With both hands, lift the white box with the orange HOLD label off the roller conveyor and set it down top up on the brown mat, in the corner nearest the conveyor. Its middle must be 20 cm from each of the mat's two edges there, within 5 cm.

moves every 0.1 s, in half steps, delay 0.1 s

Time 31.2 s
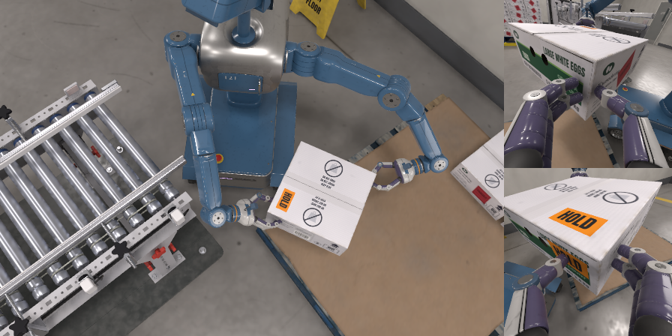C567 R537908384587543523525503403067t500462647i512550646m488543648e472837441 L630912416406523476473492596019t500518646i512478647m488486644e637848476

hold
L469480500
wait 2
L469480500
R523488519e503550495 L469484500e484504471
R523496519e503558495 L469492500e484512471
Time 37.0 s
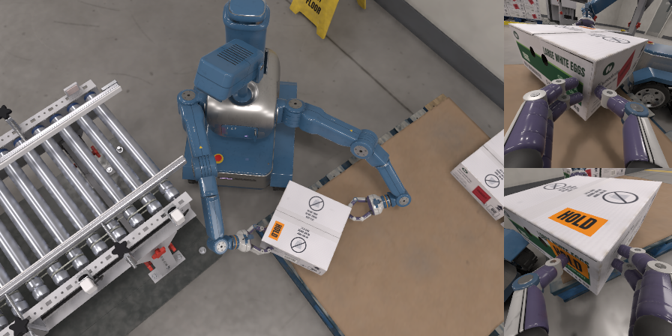C567 R536999384587544523524503403067t500462647i512550647m488543648e472940441 L630999416406523476473492596019t500518646i512478647m488486644e636949474

R524494514 L471496493
R524502514 L473502492
R526506512 L473506492
R526508512 L473508492
R524508514 L471508493
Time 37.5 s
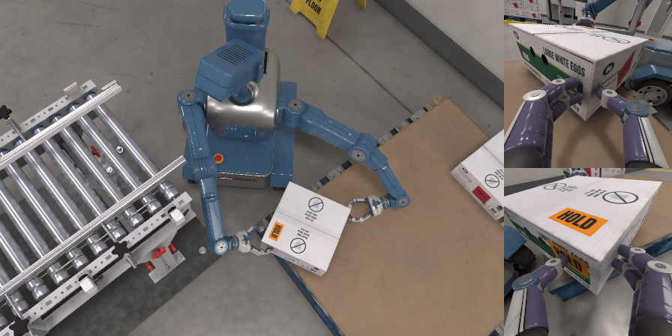C567 R536999385587544523524503403067t500462647i512550647m488543648e471944440 L630999416406523476473492596019t500517646i512478647m488486644e634953470

R524504514 L471506493
R524500514 L471502493
R526496514 L473498492
R524496514 L475496492
R518496512 L482498494499502502500
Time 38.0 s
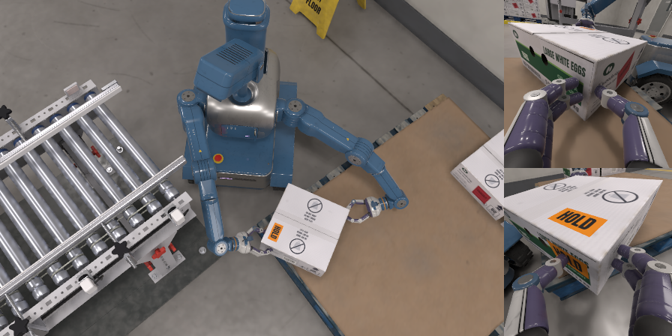C567 R536999385587543523524502403067t500462647i512549647m488543648e471947440 L630999416406522476474493596019t500518646i512479647m488486644e632956468

R513498509 L489502497
R515498509 L495502495500500498500
R520498507499502496500 L499500494500498494500i500514496
R529498507499504496500 L506498492499498488500i500513497m500510496
R539498507499506494500 L514496488498496484500i500509498m500506498
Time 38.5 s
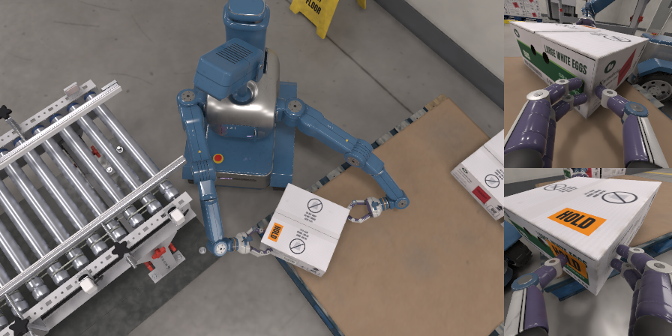C567 R537999384588542522524501403068t500460647i512548647m488541648e471949440 L632999416407526475473495596012t500518647i512484646m488494641e632958467

R547498505499508494500 L521496486497494480500i500509498
R550498504496510493500 L525498485497492478500i500511498m500505499
R552498503496512493500 L525498485496492476500
R552498503496512493500i500484500 L525498485498492476500
R554498503496512493500 L525498483498492476500
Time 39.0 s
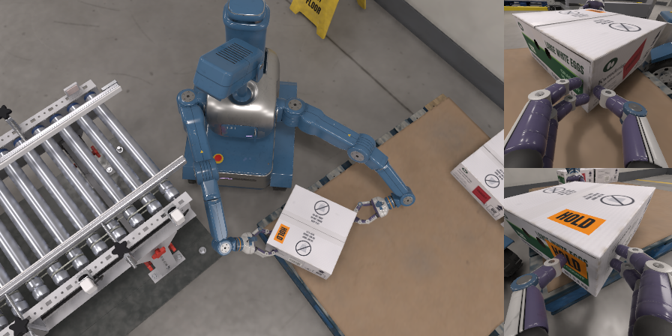C567 R544999383591538517519498402067t500460647i512547647m488541648e474951441 L641999413415542469466502594009t500515646i512483648m488496642e635952471

R554498503496510491500 L523500484497492478500
R552498501494510491500i500484500m500486500 L521500484497492478500
R548496502494512493500 L517502487497492480500
R547498505495512495500m500486500 L515500488498492482500
R545500505497510495500 L512500489498494484500
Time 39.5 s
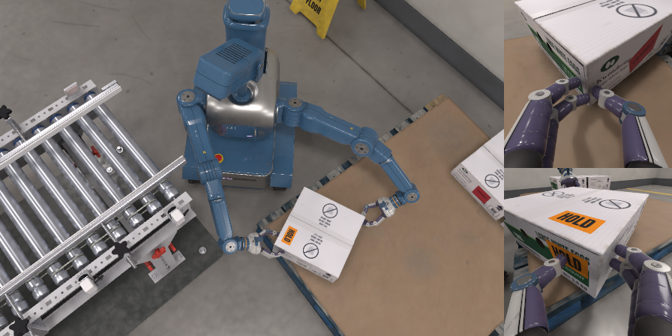C567 R552999381594533510513495401066t500460647i512546648m488540649e477953441 L649999410426556462461511591006t500512645i512482649m488496642e637948476

R536500505497508495500 L504500491499496488500
R532502504 L500502494498496492500
Lm500506497
Li500514496m500506497
Li500514497
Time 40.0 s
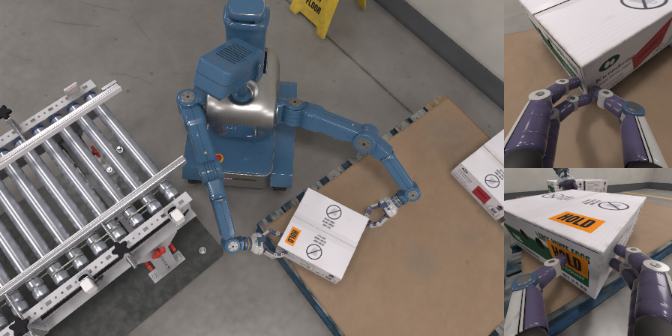C567 R554999381595531509511495401065t500460647i512545648m488540649e477955442 L652999409431560460460514590003t500511645i512482649m488501639e638946478

Lt500488496
Rt500514499i500489500m500490499 L491502498t500490497i500511498
R516500504t500505500i500496500m500497500 L496500499t500497499i500504499m500501500
R509496504496506499500t500499500i500501500m500501500 L500498502t500501499i500499499m500498500
R498492500t500497500i500503500m500504500 L508490506t500504499i500495499m500496500
R485484498t500495500i500506500m500506500 L515480509t500506500i500493500m500494501
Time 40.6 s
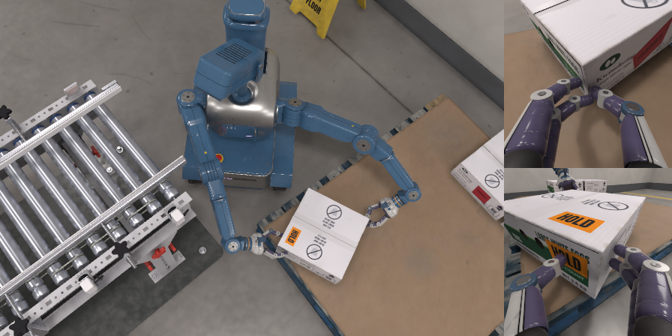C567 R554999381595531508510494401067t500458646i512545648m488540649e478953442 L653999408431560460460514590002t500511645i512483649m488502639e638947477

R474468494t500481499i500517499m500518498 L515464509t500517501i500485499m500478505
R469454493i500513499m500515498 L508452508t500527501i500478498m500470507
R469442493t500488499i500506499 L504438509t500534500i500472498m500462507
R469434493t500497499m500504498 L504432507m500466503
R469422493i500498499 L504422507m500476501
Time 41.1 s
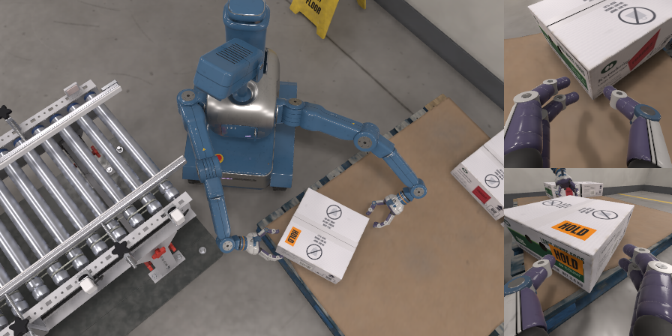C567 R547999378595531506508493401100t500440646i512559647m488556648e475942441 L657999409431560460460514590063t500542646i512457647m488468647e639944482

R472418495 L502420510
R479428497 L500430508
R486446502 L498448507
R495470503 L496472507
Lm500499500
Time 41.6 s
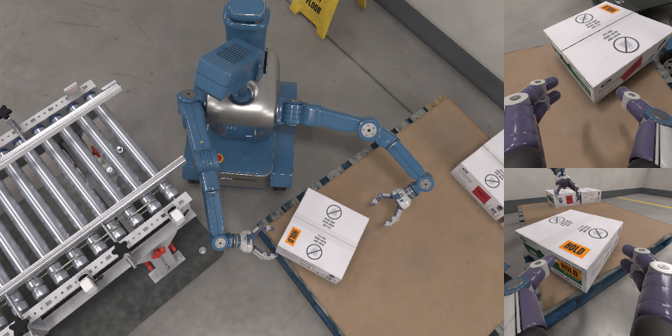C567 R542991376595531506508493401099t500441645i512557647m488557647e473931443 L658994410431560460460514590085t500552645i512449647m488450647e641941487

hold
R499498504
hold
hold
L493496506
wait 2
